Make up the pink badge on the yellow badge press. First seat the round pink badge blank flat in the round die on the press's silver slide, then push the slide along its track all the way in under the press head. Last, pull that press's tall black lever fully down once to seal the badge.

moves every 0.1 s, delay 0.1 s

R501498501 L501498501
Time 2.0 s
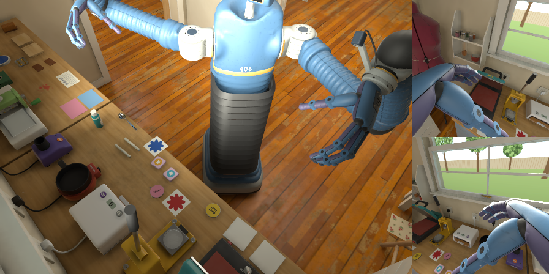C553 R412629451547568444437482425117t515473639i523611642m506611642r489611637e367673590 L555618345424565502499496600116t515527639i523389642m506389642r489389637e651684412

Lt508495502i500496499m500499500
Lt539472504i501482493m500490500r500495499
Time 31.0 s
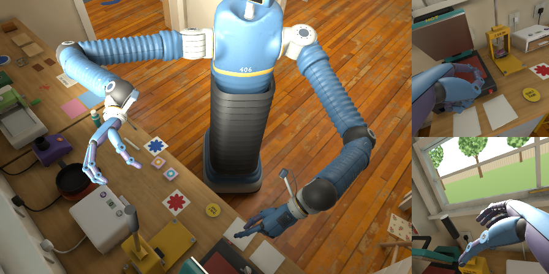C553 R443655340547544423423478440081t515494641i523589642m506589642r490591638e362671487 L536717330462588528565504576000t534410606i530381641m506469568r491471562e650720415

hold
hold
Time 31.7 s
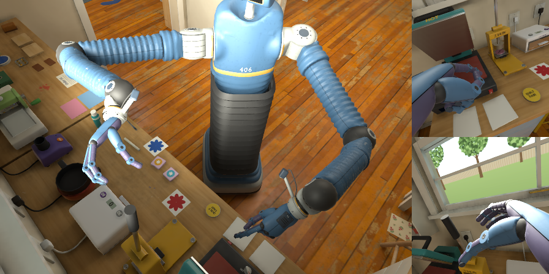C553 R443654340547544424423478440081t515494641i523589642m506589642r490590638e362671487 L536717330462588528565504576000t534410606i530381641m506469568r491471562e650720415

hold
hold
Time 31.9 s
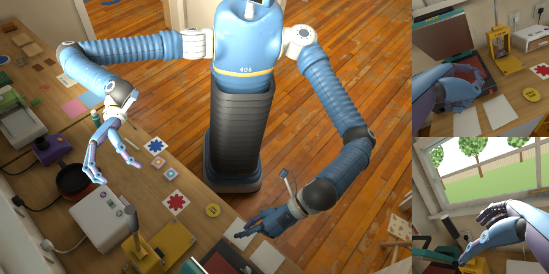C553 R443654340547544424423478440081t515494641i523589642m506589642r490590638e362671487 L536717330462588528565504576000t534410606i530381641m506469568r491471562e650720415

hold
hold
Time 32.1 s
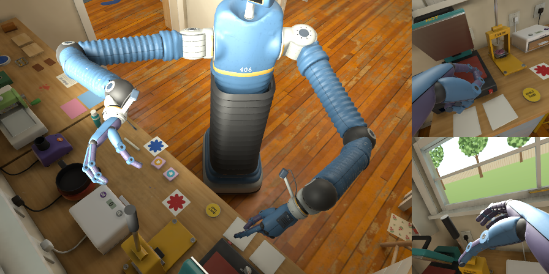C553 R443654340547544424423478440081t515494641i523589642m506589642r490590638e362671487 L536717330462588528565504576000t534410606i530381641m506469568r491471562e650720415

hold
hold
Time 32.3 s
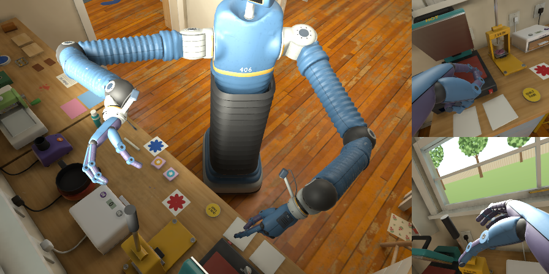C553 R443654340547544424423478440081t515494641i523589642m506589642r490590638e362671487 L536717330462588528565504576000t534410606i530381641m506469568r491471562e650720415

done
